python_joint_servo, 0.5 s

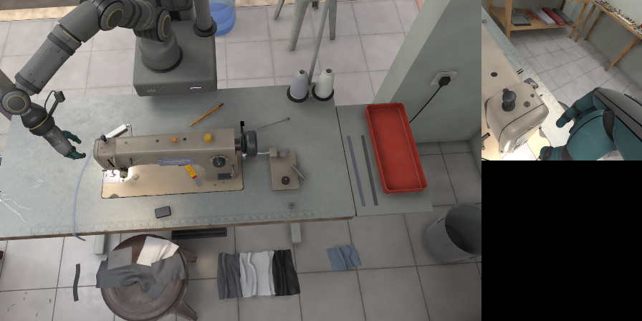R joints 20 32 -26 79 44 76 -68, 467 -203 989, -28 20 -94, 92 33 -20, 18, tips 13 18 104, 13 60 105, 6 36 62. Torso joints 521. Base. Camera 990 245 1942, -43 1 -91, 7 100 -2
arm.servo_j([0.356, 0.560, -0.445, 1.376, 0.772, 1.334, -1.186])
arm.gripper.move(0.018)
arm.move_thumb(0.013, 0.018, 0.104)
arm.move_index(0.013, 0.060, 0.105)
arm.move_middle(0.006, 0.036, 0.062)
torso.move(0.521)
base.move(0.000, 0.000, 0.000)

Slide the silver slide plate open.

arm.servo_j([0.463, 0.851, -0.331, 1.317, 0.835, 1.191, -1.509])
arm.move_middle(0.006, 0.036, 0.063)
